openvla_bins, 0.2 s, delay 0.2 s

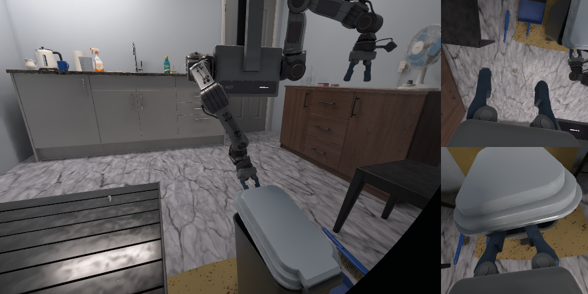R 127 169 759, 28 82 -49, -93 11 -35, 30. L 515 -259 744, -1 95 32, -98 4 -17, 72. Base. Camera 839, 1 -95 -32

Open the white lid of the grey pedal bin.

137 104 99 128 128 128 107 128 128 128 128 128 128 255 128 128 128
